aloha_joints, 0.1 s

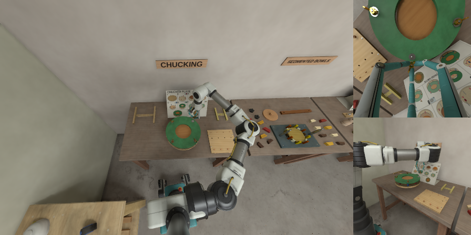R joints 92 49 -79 82 -92 100 -161, 592 -259 154, 0 0 -100, 97 23 0, 10, tips 0 -13 198, 9 5 197, -11 5 198. Torso joints 332. Base. Head -10 58. Camera 89 -21 1008, 52 -9 -85, -17 -98 0
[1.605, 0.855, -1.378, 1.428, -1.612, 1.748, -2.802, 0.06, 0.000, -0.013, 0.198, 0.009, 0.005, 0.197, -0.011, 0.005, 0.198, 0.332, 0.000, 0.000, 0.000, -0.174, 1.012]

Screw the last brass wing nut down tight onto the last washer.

[1.575, 0.858, -1.385, 1.456, -1.623, 1.719, -2.780, 0.00, 0.000, 0.003, 0.193, -0.004, -0.007, 0.191, 0.005, -0.009, 0.190, 0.332, 0.000, 0.000, 0.000, -0.173, 1.012]
